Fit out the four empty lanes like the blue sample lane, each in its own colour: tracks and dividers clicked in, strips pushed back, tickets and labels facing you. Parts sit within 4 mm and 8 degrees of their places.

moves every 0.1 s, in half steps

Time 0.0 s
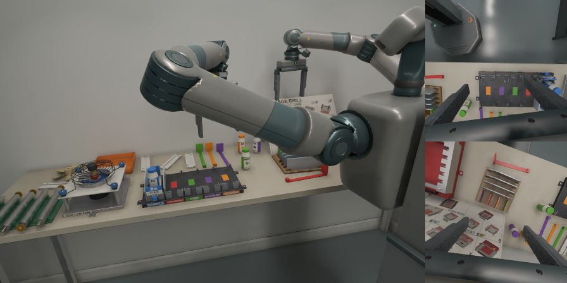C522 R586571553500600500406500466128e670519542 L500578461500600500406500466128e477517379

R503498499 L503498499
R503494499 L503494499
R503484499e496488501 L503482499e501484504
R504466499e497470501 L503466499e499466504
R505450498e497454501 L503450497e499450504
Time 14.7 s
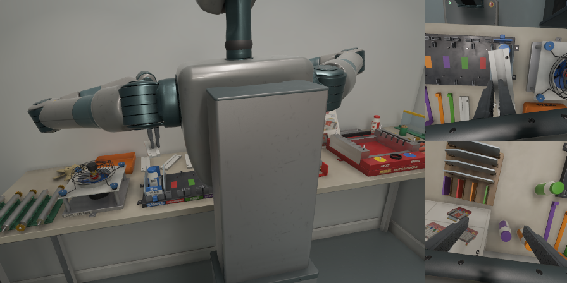C522 R562610559500600500402500482128e633529513 L437602491499600501405499468011e360551453

L627600483499536497500
L587618486499524497500
L555626489501514498500
L524624493
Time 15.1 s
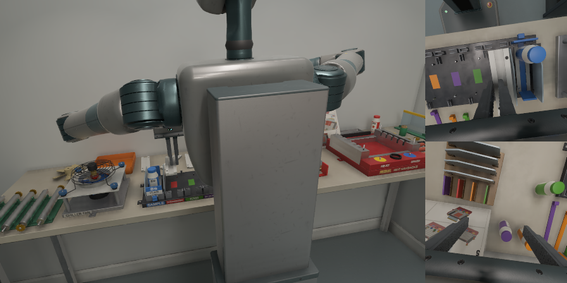C522 R562610559500600500402500482128e633529513 L452623489500600500402500481011e371565465

L508612494
L501584496
L499554497
L499526497
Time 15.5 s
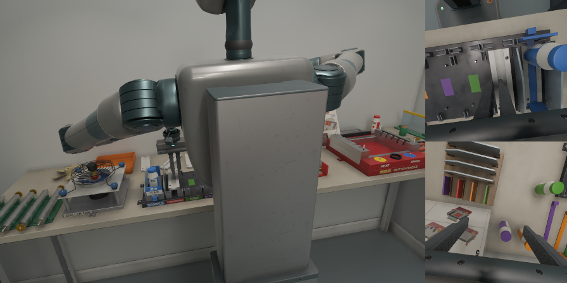C522 R562610559500600500402500482128e633529513 L452637488500600500402500482011e373575461

L499510497
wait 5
L500498500
hold
L500500500
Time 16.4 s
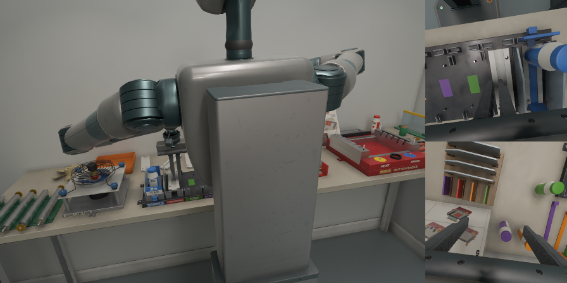C522 R562610559500600500402500482128e633529513 L452638489500600500402500482011e372576460

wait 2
L499498497
hold
L499500497
L501504498
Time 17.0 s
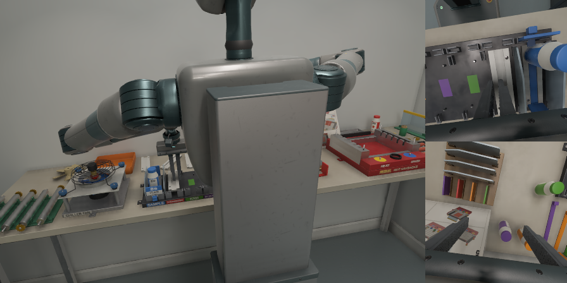C522 R562610559500600500402500482128e633529513 L452638489500600500402500482011e372576460

L501510498
L501514498
L499514497
L499516497
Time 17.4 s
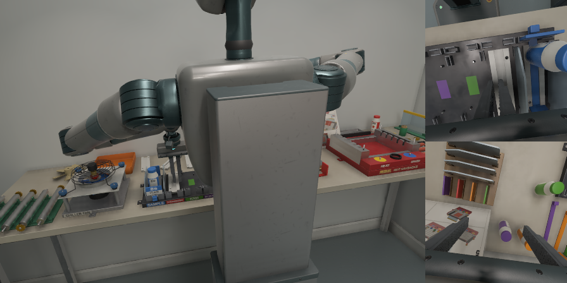C522 R562610559500600500402500482128e633529513 L452640489500600500402500482011e373577459

L499518497
L498522499498500499500
L500522500
L501530498
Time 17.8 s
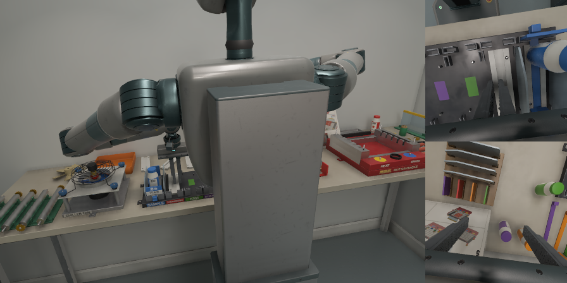C522 R562610559500600500402500482128e633529513 L452642489499600499402499482011e373578459

hold
hold
hold
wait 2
L500514500
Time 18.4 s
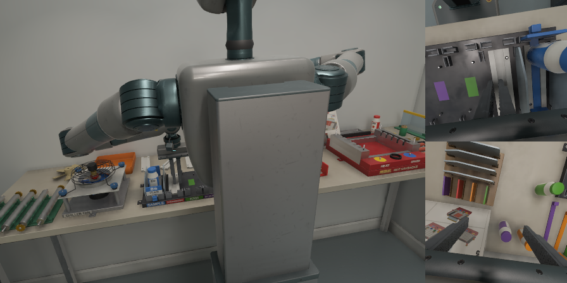C522 R562610559500600500402500482128e633529513 L452642489500600500402500482011e373578459

L500502500501502498510
L500498500501502498509
hold
hold
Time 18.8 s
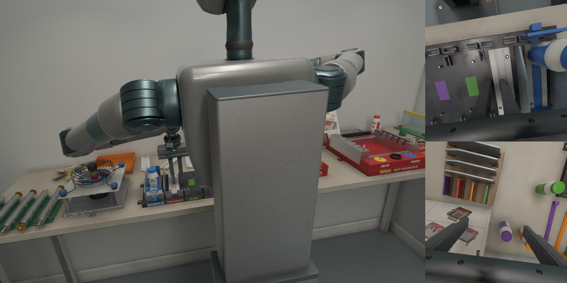C522 R562610559500600500402500482128e633529513 L452642489500600500402500482020e373578459

L499496496
L499482496500500500500
L498460499
L489426513
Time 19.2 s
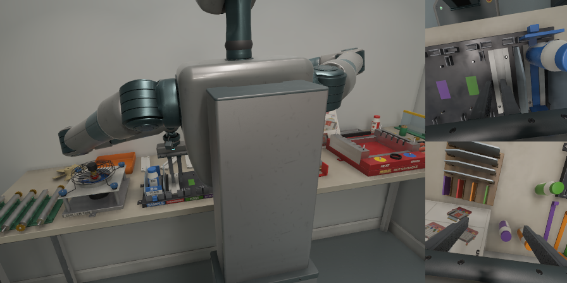C522 R562610559500600500402500482128e633529513 L452640489500600500402500482020e372576459

L477400530500498500500
L454402560
L431422588500496500500
L412460611500496500500e479448495
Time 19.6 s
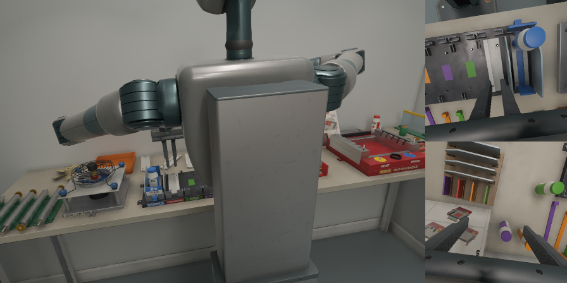C522 R562610559500600500402500482128e633529513 L445624498500600500402500481020e369566461

L404492623500496500500
L398520627500496500500
L398536627502494501500
R501498498 L400546628
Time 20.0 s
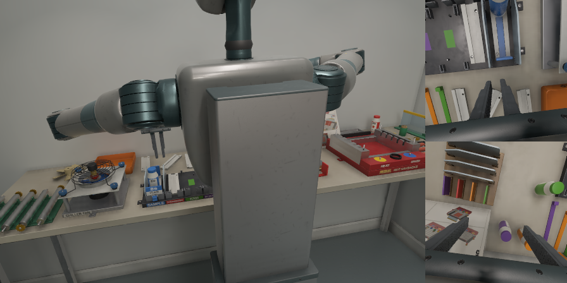C522 R562610559500600500402500482128e633529513 L428625520501600499402501479020e367561461

L400550628503496503500
L404552623503496503500
L412548613
L432538586504496501500
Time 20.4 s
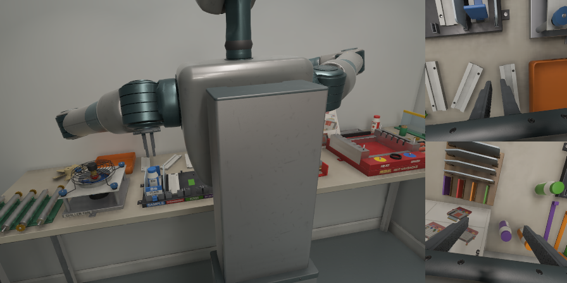C522 R562610559500600500402500482128e633529513 L411634542501600499403501476020e372563467

L455526556
L477514528
hold
L497500501501500503500
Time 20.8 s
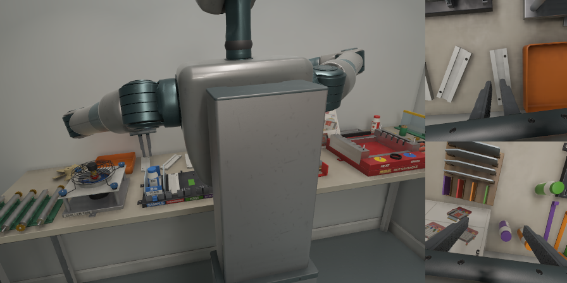C522 R562610559500600500402500482128e633529513 L405637550501600500403501475020e375564470

L501500498
hold
hold
hold
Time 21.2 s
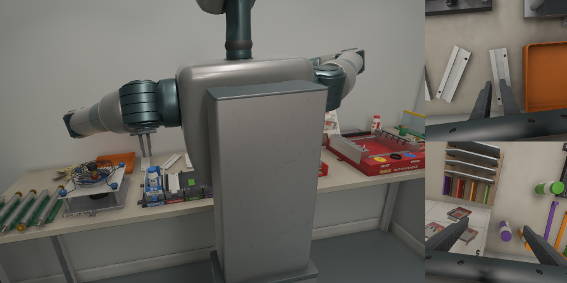C522 R562610559500600500402500482128e633529513 L405637550500600500403500475020e375564470

hold
L501500496
hold
hold
L501498498
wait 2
L501508498
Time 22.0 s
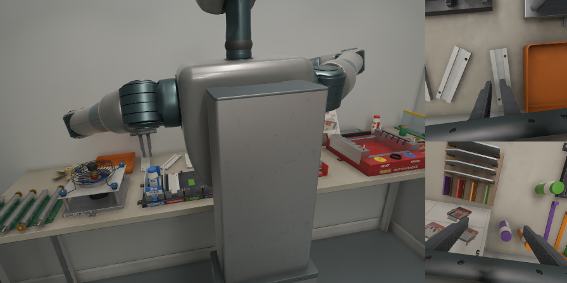C522 R562610559500600500402500482128e633529513 L405637550500600500403500475020e375564470

L501522498
L501536496
L501542498
L501540498
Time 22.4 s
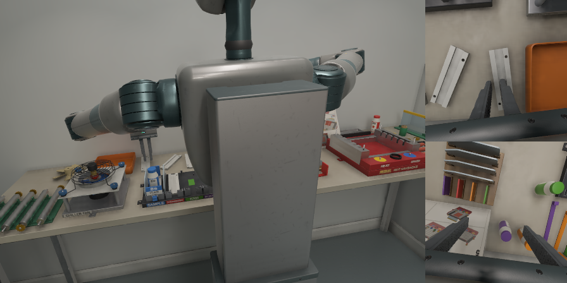C522 R562610559500600500402500482128e633529513 L405644550500600500403500475020e376566470

L499532497
L499518497
hold
L501500498
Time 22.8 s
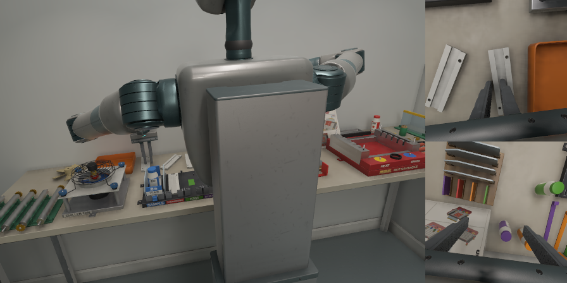C522 R562610559500600500402500482128e633529513 L405647550500600500403500475020e377568470

L501498498500500500480
hold
hold
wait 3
L501482496
